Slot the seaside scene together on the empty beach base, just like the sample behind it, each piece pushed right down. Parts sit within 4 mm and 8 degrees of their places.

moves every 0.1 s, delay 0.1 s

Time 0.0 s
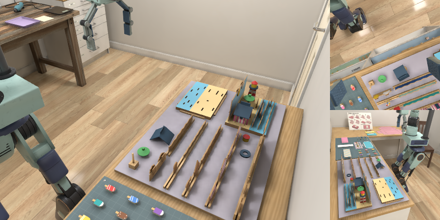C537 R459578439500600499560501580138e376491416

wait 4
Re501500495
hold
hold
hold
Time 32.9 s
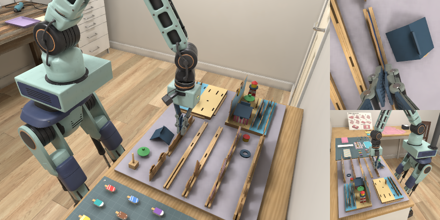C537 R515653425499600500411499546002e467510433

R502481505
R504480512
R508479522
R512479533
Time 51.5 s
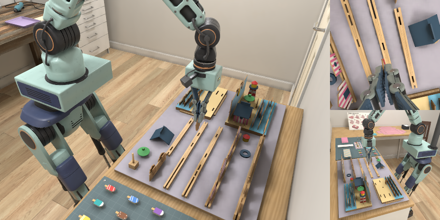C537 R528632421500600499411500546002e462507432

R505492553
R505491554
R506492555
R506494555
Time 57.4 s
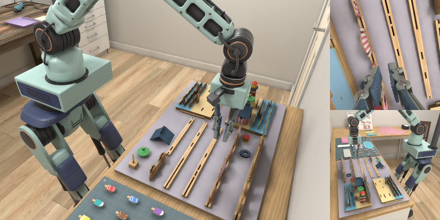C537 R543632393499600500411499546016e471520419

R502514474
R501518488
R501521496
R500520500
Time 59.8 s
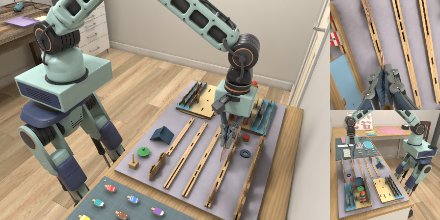C537 R545632391500600500411500546002e472522417

R507498552
R507501553
R507502553
R507503553
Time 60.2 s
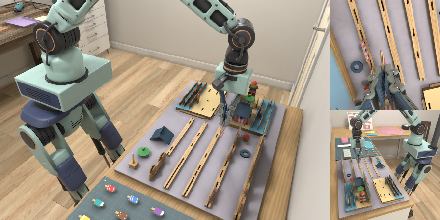C537 R548631414499600499411500546002e474518429

R507504553
R506504553
R506504553
R507505552
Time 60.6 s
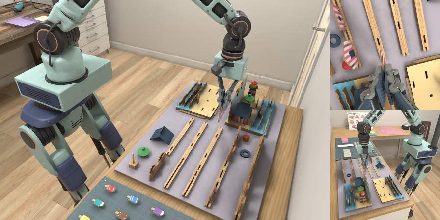C537 R551633437499600499411500546002e477517439

R507506553
R507506553
R507505553
R507505553
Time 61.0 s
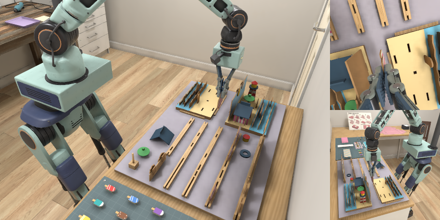C537 R554635460499600499411500546002e480519449

R507505552
R506506550
R505505545
R505505539501500499500
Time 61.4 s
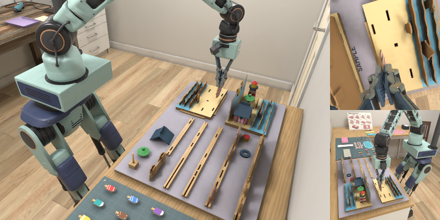C537 R557637482499600499411500546002e484524460

R504505528
R502505515
R501504506
R501503502
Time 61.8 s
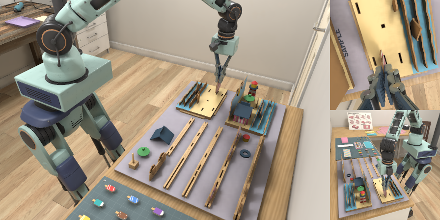C537 R559640493500600499411500546002e486527466

R500502501
hold
hold
hold
hold
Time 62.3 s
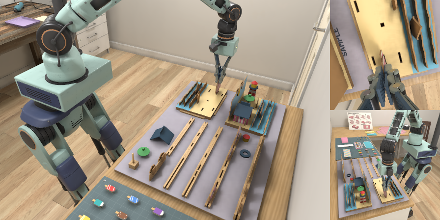C537 R559640493500600500411500546002e487528467

R500501499
R500502499499500501500
R500504500
R500504500
R500505500
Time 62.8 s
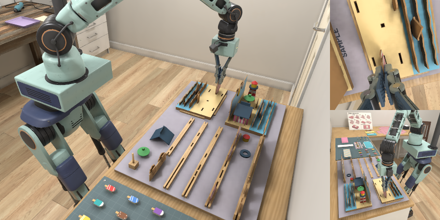C537 R559641493499600499411500546002e487529467

R500505500
R500505500
R500504500
R500504500
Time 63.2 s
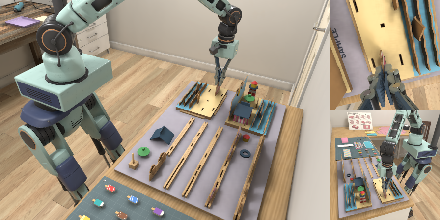C537 R559643493499600499411500546002e488530467

R500504500
R500503500
R500502500
hold
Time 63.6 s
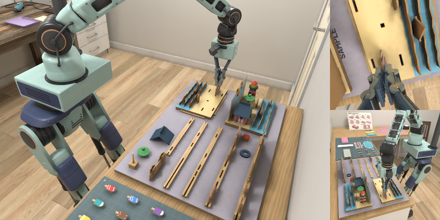C537 R559644493499600499411500546002e488530467

R500501500
hold
hold
R500501500500500500510
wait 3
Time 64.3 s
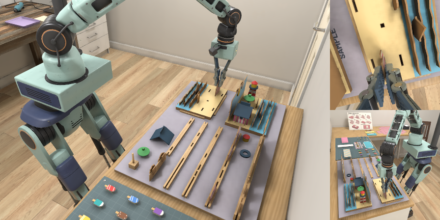C537 R559644493499600499411500546011e488530467

R500494500
R500484500
R500474497
R501469492
